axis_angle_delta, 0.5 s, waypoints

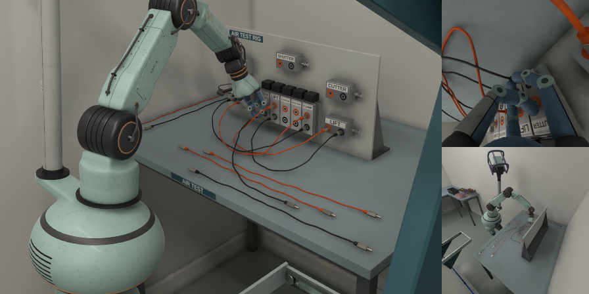R 596 117 71, 30 -21 -93, 95 6 30, 15, tips 0 27 99, 9 -4 142, -9 -3 142. Base. Camera -644 -1115 778, 59 68 -43, 74 -67 -4

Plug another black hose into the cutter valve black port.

position: 0.9 0.1 0.1; rotation: 0.01 -0.97 0.25 9.1; gripper: 0.1; index: -1.3 0.3 -0.6; middle: 1.2 0.3 -0.6
base: 0.0 0.0 0.0
